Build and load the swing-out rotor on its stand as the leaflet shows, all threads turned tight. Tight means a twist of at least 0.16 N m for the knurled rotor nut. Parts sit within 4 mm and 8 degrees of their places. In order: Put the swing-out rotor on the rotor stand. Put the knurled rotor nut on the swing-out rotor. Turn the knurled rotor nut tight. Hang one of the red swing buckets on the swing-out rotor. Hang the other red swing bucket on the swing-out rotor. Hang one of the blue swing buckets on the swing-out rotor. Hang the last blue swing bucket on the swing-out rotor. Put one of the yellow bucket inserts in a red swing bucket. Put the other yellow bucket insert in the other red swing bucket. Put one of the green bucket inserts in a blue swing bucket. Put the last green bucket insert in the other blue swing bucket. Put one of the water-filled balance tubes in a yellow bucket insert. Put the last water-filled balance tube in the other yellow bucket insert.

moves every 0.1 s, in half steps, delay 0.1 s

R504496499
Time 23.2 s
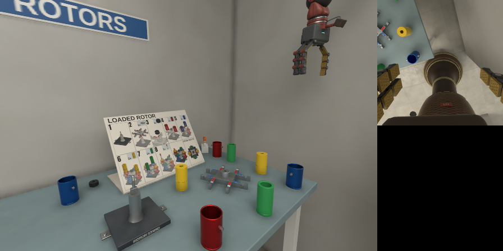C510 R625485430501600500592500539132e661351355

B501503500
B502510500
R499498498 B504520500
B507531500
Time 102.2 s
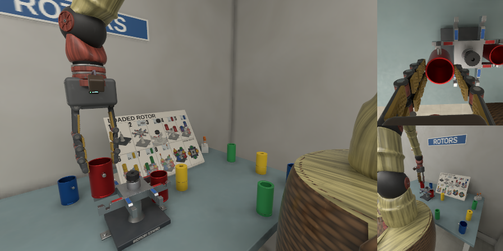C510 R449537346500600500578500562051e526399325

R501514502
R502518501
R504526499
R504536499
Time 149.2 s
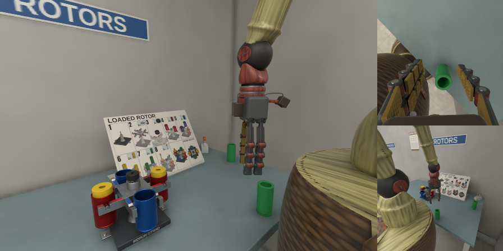C510 R544549364498600499498501600062e573386326

R555526508501494496500
R528514504
hold
hold
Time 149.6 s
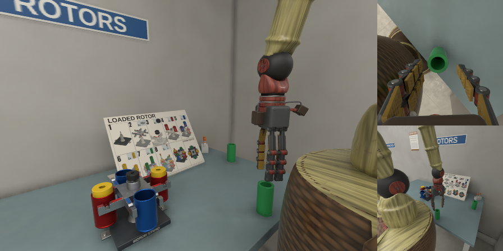C510 R556554366499600499494501600062e574388331

R502498499502500499500
hold
hold
hold
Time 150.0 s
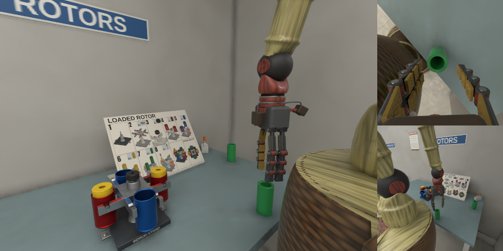C510 R556554366500600500494500600062e574388330

hold
hold
R502498499
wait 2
R500498492
R498500486
R499506490
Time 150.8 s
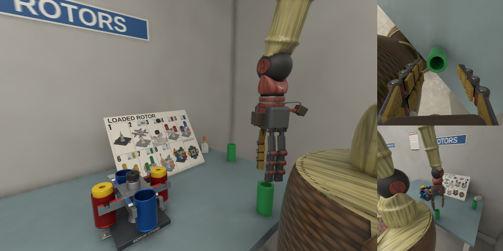C510 R555554366500600500494500600062e574389330

R501514496
R502524499
R502530501
R504528499
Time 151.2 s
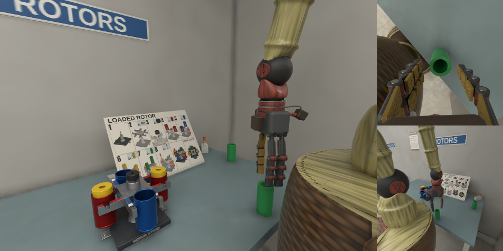C510 R555558365500600500494500600062e572390333

R502522499500500500476
R503514497
R502506499
R502502499
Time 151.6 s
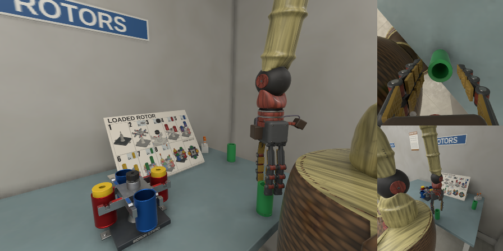C510 R555564365500600500494500600062e569394339

hold
hold
hold
hold
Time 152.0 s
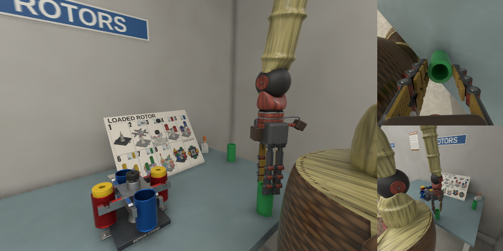C510 R555564365500600500494500600043e569394340

R497482497
R486464494501502502500
R461450489501504502500
R440446481500506500500
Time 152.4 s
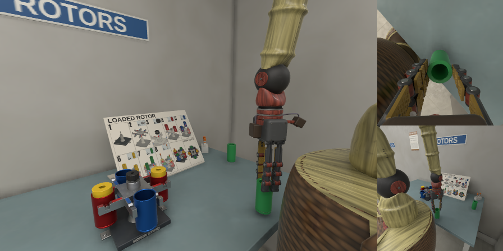C510 R553561364500600500495500600043e570392336

R423444480500506500500
R414446478499508502500
R411448477497508503500
R411450475497508503500
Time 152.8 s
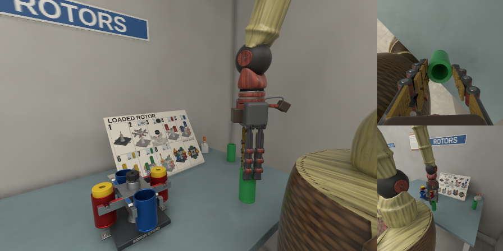C510 R538550360501600502500498600043e569387325

R413454474497508503500
R411454475499508502500
R409456475498508501500
R409458475496508501500
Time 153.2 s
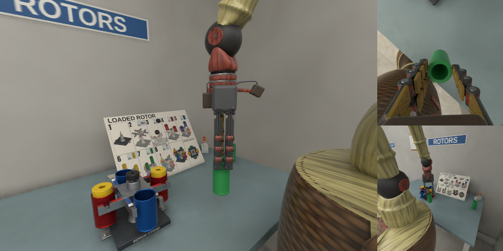C510 R519540355501600501506499600043e567384321

R407460476497508503500
R409462475499508502500
R408464474499506502500
R406470474499506502500
